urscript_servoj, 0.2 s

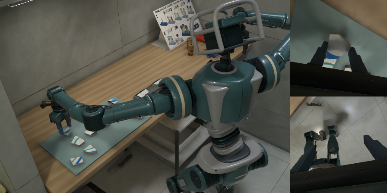R joints 147 65 -114 129 -55 99 -119, 293 -253 265, 0 0 -100, 0 -100 0, 110. L joints 69 89 -75 71 -89 84 23, 354 653 58, 0 1 -100, 65 -76 0, 48. Torso joints 364. Base. Camera -832 646 1033, 76 -27 -59, -37 -93 -6
servoj([2.5669, 1.1410, -1.9932, 2.2484, -0.9569, 1.7210, -2.0737]) # right
rq_move(0) # right
servoj([1.2109, 1.5511, -1.3113, 1.2340, -1.5523, 1.4674, 0.3934]) # left
rq_move(144) # left
set_torso([0.364])
set_base([0.000, 0.000, 0.0000])

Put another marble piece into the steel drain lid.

servoj([2.5672, 1.1420, -1.9930, 2.2490, -0.9571, 1.7210, -2.0737]) # right
servoj([1.1971, 1.5607, -1.2938, 1.4389, -1.5589, 1.4724, 0.6149]) # left
rq_move(158) # left
set_base([0.000, 0.000, 0.0001])
